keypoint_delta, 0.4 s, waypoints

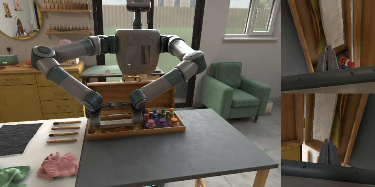R -235 544 915, -10 81 57, 14 58 -80, 2. L -30 544 949, -9 82 57, -14 -58 81, 2. Base. Camera 600, 0 36 93, 100 -1 0

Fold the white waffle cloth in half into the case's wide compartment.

R502512490501503496500497503 L502512490501503495499498503 B500500500
